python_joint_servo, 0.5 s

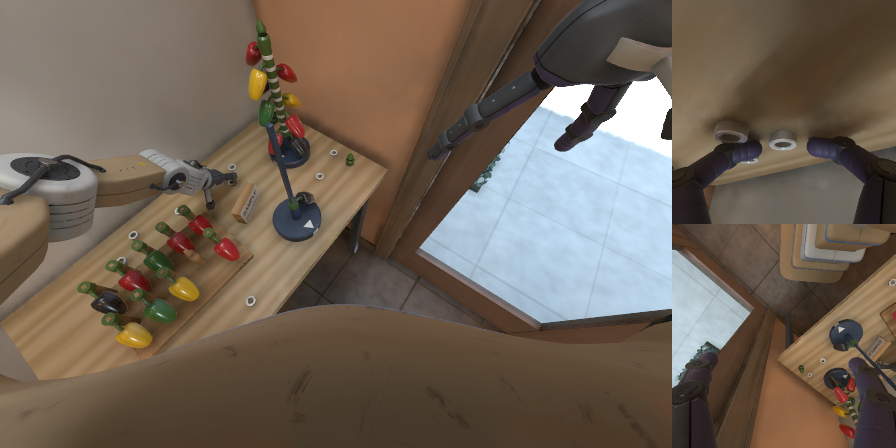R joints 143 33 -87 131 -83 45 101, 267 -201 1235, 15 0 -99, -3 100 0, 126, tips 0 -75 146, 0 74 147. L joints 66 21 -122 41 -17 -13 42, 592 354 785, 59 10 -81, -17 98 -1, 39, tips 0 28 130, 0 -27 130. Torso joints 586. Base. Camera 79 -4 1435, 45 -3 -89, -6 -100 0
right.servo_j([2.494, 0.568, -1.520, 2.294, -1.453, 0.779, 1.760])
right.gripper.move(0.126)
right.move_thumb(0.000, -0.075, 0.146)
right.move_index(0.000, 0.074, 0.147)
left.servo_j([1.148, 0.370, -2.135, 0.723, -0.303, -0.225, 0.730])
left.gripper.move(0.039)
left.move_thumb(0.000, 0.028, 0.130)
left.move_index(0.000, -0.027, 0.130)
torso.move(0.586)
base.move(0.000, 0.000, 0.000)

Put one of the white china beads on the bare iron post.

right.move_thumb(0.000, -0.074, 0.146)
left.servo_j([1.157, 0.381, -2.135, 0.757, -0.310, -0.245, 0.731])
left.gripper.move(0.027)
left.move_thumb(0.000, 0.021, 0.130)
left.move_index(0.000, -0.021, 0.131)
